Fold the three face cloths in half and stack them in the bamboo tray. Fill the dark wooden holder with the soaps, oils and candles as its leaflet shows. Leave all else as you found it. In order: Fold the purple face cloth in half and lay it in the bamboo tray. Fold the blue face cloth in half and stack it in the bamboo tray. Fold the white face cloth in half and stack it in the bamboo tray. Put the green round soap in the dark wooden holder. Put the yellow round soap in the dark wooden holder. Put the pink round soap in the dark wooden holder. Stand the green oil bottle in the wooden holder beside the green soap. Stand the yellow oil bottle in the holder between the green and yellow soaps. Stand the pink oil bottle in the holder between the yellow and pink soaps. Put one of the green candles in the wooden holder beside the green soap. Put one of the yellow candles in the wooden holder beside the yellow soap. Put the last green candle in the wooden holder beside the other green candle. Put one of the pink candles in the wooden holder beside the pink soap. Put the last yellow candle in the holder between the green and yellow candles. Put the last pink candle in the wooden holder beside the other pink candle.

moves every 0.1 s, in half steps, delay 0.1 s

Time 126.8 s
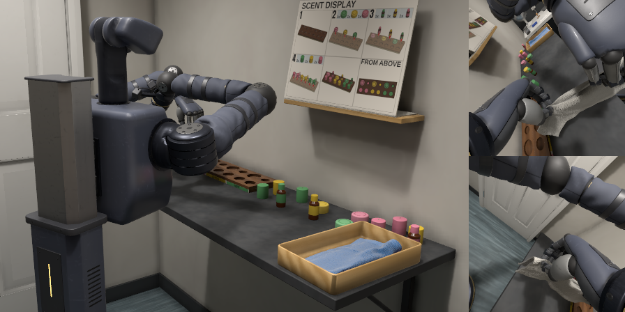C513 R432586665500600500435500576001t516543622i522559625m504560625r488556622l473557609e520544610 L461585689500600501435499576001t516458623i521441626m503443625r487448621l472446609e379564687

R512488443500490500500 L504488455498490499500
R513490446498490499500 L505490457500490500500
R512490450497490501500e525492478 L503490461500490500500e486490500
R510492456499492502500 L502492465500492500500
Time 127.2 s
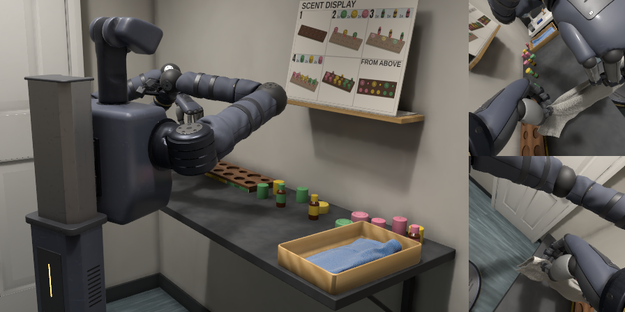C513 R435583653500600500429500571001t517543622i522559625m504559625r488556622l473557609e526543605 L462583680500600500429500571001t516458623i521441626m503443625r487448621l472446609e375563687

R507492464500492500500 L501492470500492500500
R505494472498494499500 L501494477
R505496479498496499500e508514498 L501496484498496499500
hold
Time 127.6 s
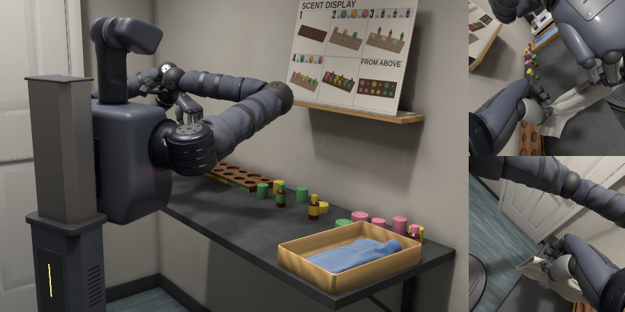C513 R436582646500600500426500568001t517543622i522559625m504559625r488556622l473557609e529544603 L462582674500600500426500567001t516458623i521441626m503443625r487448621l472446609e374562686

L501500498
hold
R499498497
hold
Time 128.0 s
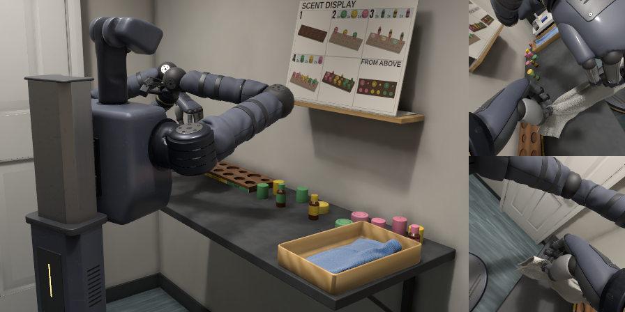C513 R436582646500600500426500567001t517543622i522559625m504559625r488556622l473557609e529544603 L462582674500600500426500567001t516458623i521441626m503443625r487448621l472446609e374562686

hold
R500500500
hold
hold
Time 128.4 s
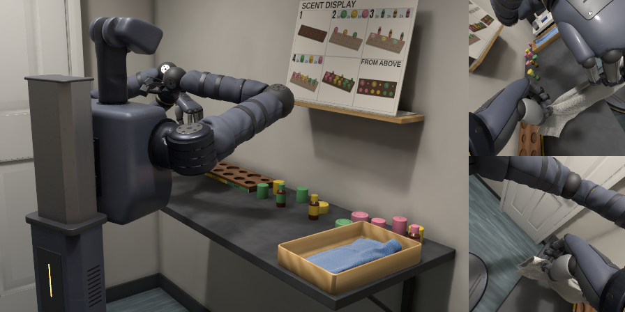C513 R436582646500600500426500567001t517543622i522559625m504559625r488556622l473557609e529544603 L462582674500600500426500567001t516458623i521441626m503443625r487448621l472446609e374562686

hold
hold
hold
hold
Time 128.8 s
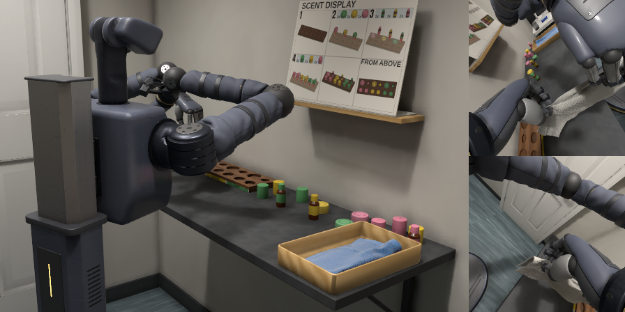C513 R436582646500600500426500567001t517543622i522559625m504559625r488556622l473557609e529544603 L462582674500600500426500567001t516458623i521441626m503443625r487448621l472446609e374562686

hold
hold
hold
hold
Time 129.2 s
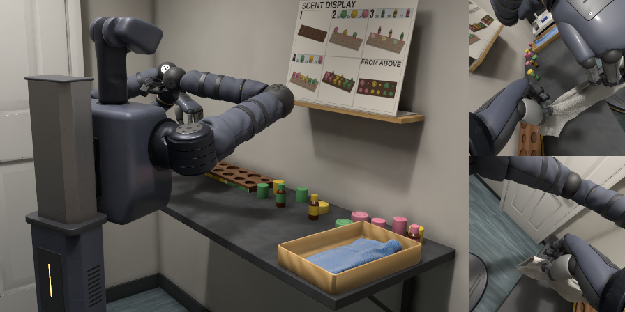C513 R436582646500600500426500567001t517543622i522559625m504559625r488556622l473557609e529544603 L462582674500600500426500567001t516458623i521441626m503443625r487448621l472446609e374562686

hold
hold
B500500498
B500500490
B500500480
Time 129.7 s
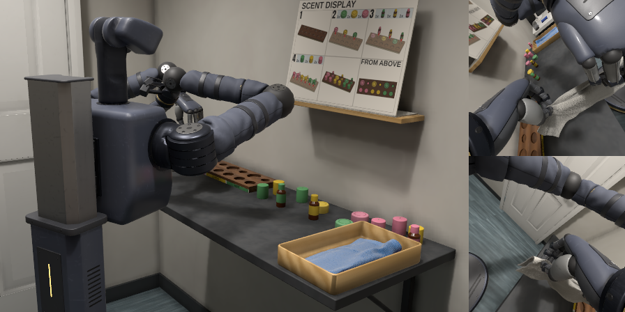C513 R436582646500600500426500567001t517543622i522559625m504559625r488556622l473557609e529544603 L462582674500600500426500567001t516458623i521441626m503443625r487448621l472446609e374562686

B500500469
B500500459
B500500450
R501500498 L503500499 B500500443
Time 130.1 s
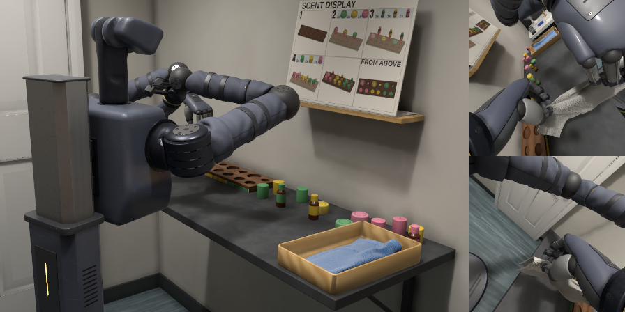C513 R445582643500600500434500575001t516543622i522559625m504559625r488556622l473557609e534544589 L474582669500600500434500575001t516458623i521441626m503443625r487448621l472446609e390562691

Rm500496498 B500500437
R501500498 L502498497 B500500431
B500500426
B500500423
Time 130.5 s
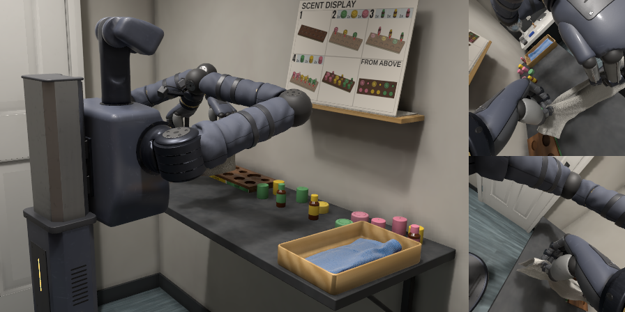C513 R462582637500600500450500586001t516543622i522559625m504560624r488556622l473557609e538544564 L495582656500600500450500586001t517458623i521441626m503443625r487448621l472446609e418562694

B500500421
L500500500 B500500420
B500500421
B500500423
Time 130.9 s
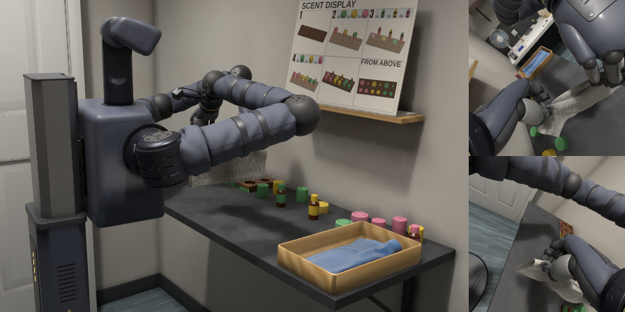C513 R479582624500600500472500596001t515543622i522559625m504560625r488556622l473557609e535545535 L516582634500600500472500596001t517458623i521441626m503444625r487448621l472446609e451562690

B500500426
B500500431
B500500437
B500500444
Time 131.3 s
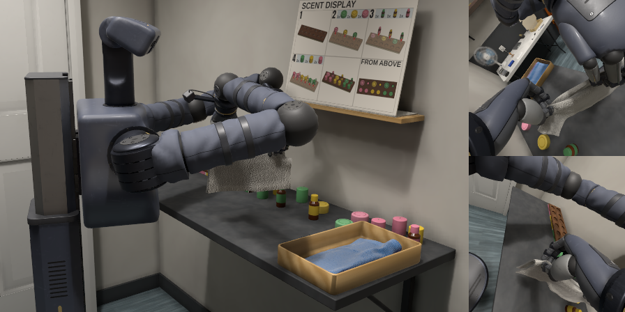C513 R490582611500600500491500600001t515543622i522559625m504560625r488556622l473557609e530545516 L529582614500600500491500600000t518458623i520441626m503444625r487448621l472446609e472562683

B500500452
B500500460
L499500502 B500500469
B500500479
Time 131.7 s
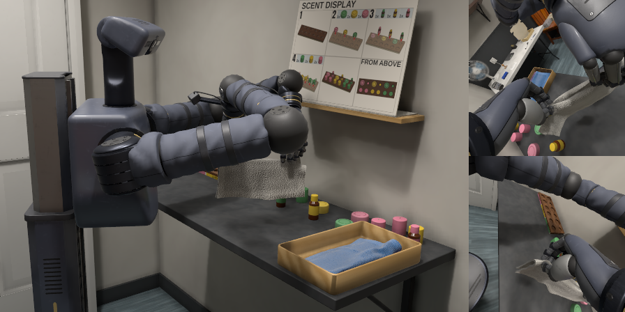C513 R498582598500600500508500600001t515543622i522559625m504560625r488556622l473557609e521545498 L536582595500600500507500600000t518458623i520441626m503445624r487448621l472446609e493562672

B500500490
R498500503 L499500504
hold
hold
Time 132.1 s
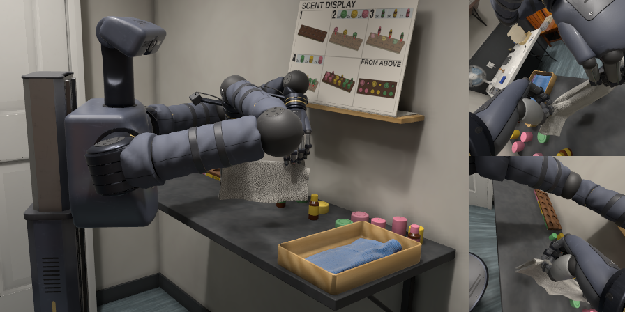C513 R499582596500600500510500599001t515543622i522559625m504560625r488556622l473557609e520544496 L537582592500600500510500599000t518458623i520441626m503445624r487448621l472446609e494562671

hold
hold
hold
hold
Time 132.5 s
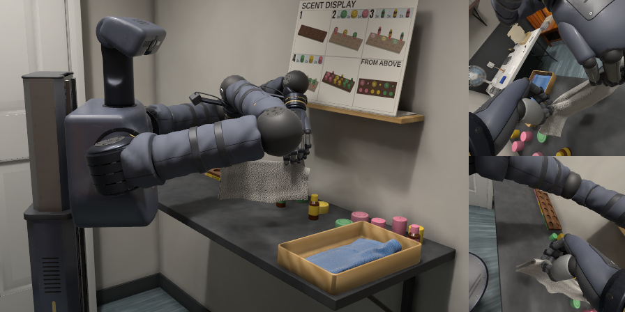C513 R499582597500600500510500599001t515543622i522559625m504560625r488556622l473557609e520544496 L537582592500600500510500599000t518458623i520441626m503445624r487448621l472446609e494562671

hold
hold
hold
hold
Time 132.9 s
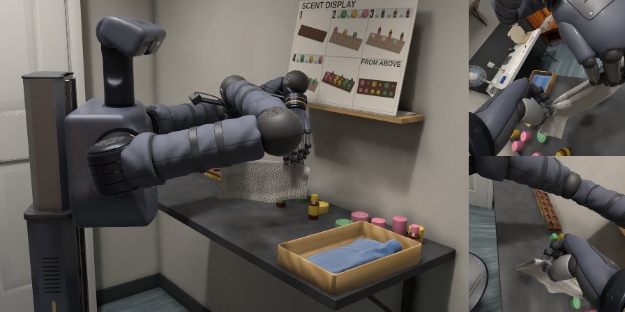C513 R499582597500600500510500599001t515543622i522559625m504560625r488556622l473557609e520544496 L537582593500600500510500599000t518458623i520441626m503445624r487448621l472446609e494562671

R504500491500496500500 L504500498500496500500
R510502482500490500500 L511502495500490500500
R515502474500486500500 L517502492500486500500
R519502469500484500500 L518502491500484500500
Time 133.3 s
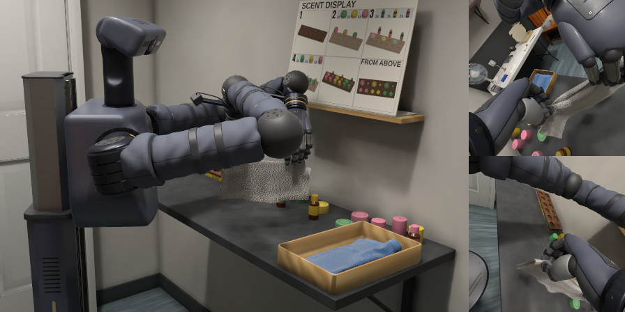C513 R500582594500600500505500600001t515543622i522559625m504560625r488556622l473557609e520547493 L539582592500600500505500600000t518458623i520441626m503445624r487448621l472446609e495562671

R521502466500482500500 L520502492500482500500
R520502463500480500500 L520502492500480500500
R524502461500478500500 L522502489501478498500
R526504457499476502500 L523502487501476498500
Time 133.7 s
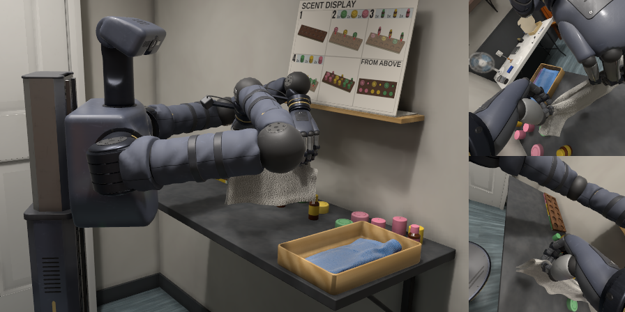C513 R504582587500600500493500600001t515543622i522559625m504560625r488556622l473557609e520551487 L542583590500600500493500600000t518458623i520441626m503445624r487448621l472446609e495562670

R528504456499476502500 L523504487500476500500
R529504457500476500500 L522504489500476500500
R532504456500476500500 L523504487500476500500
R532506456500478500500e492516473 L525504485499478497500
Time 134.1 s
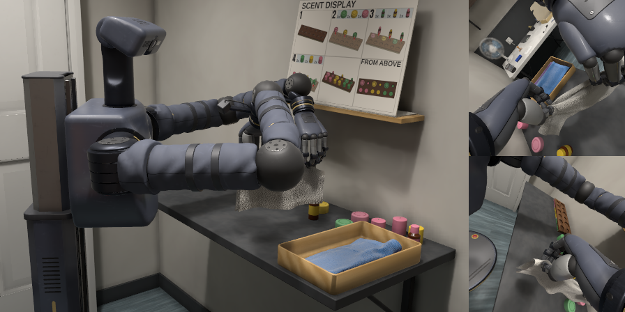C513 R511583577500600500473500596001t515543622i522559625m504560624r488556622l473557609e518559478 L548584587500600500473500596000t517458623i521441626m503444625r487448621l472446609e497561668

R532506456500480500500 L523506484501480498500e504490493
R531504458500480500500 L521504483500480500500
R530504460500482500500 L521504483500482500500
R529508461499484502500 L521508483500484500500
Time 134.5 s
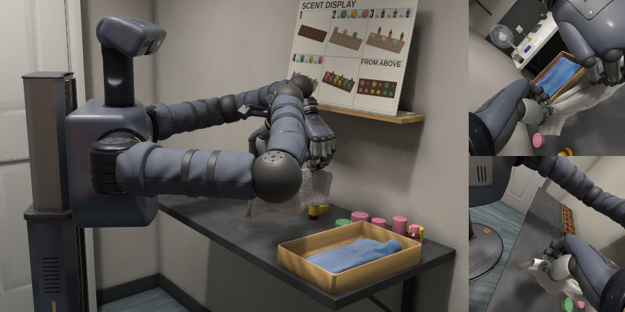C513 R518585567500600501458499591001t516543622i522559625m504559624r488556622l473557609e516562473 L553585583500600500458500591000t517458622i521441626m503444625r487448621l472446609e499559665

R529510464497486501500 L522510481501486498500
R528514466498488499500 L521514480501488498500
R526518465500488500500 L519518479500488500500
R527522463500488500500 L522522479498488499500
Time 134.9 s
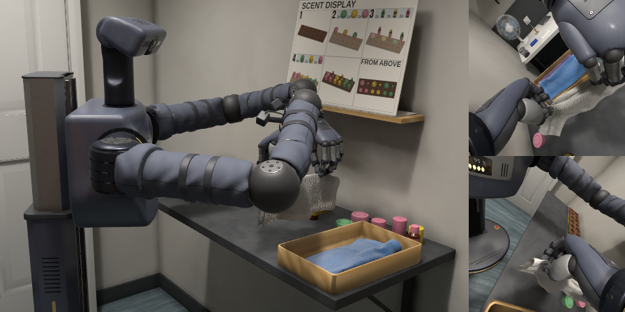C513 R523587560500600500450500587001t516543622i522559625m504559624r488556622l473557609e515565471 L557587580500600501450499587001t517458622i521441626m503444625r487448621l472446609e501559662

R529526464500490500500 L523526477498490499500
R528528466500492500500 L520528477500490500500
R524526468498494499500 L520526477501492498500
R522524471498496499500 L518524476
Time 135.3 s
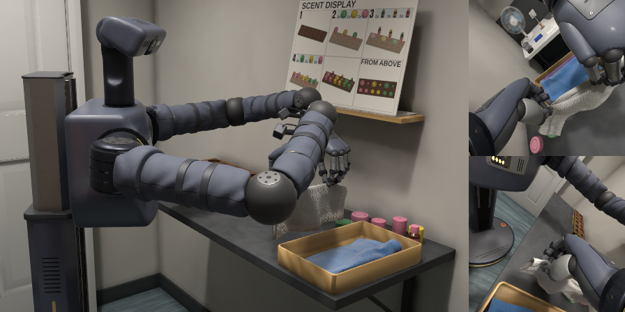C513 R530593551500600501443499582001t516543622i522559625m504559624r488556622l473557609e513570467 L562593574500600500443500582001t516458622i521441626m503444625r487448621l472446609e504561657

R520522475 L518522476500498500500
R517520475 L519520479
R515520478 L516520480
R513520480 L513520480
